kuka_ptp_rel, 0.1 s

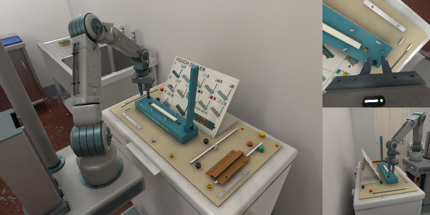R joints -58 36 -30 101 23 49 -19, 475 303 113, 0 0 -100, -60 80 0, 28. Torso joints 552. Base. Camera -73 -601 764, 48 66 -58, 78 -62 -6

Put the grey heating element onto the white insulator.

PTP_REL {A1 -2.20, A2 2.17, A3 -0.87, A4 -2.11, A5 1.25, A6 0.34, A7 7.26}
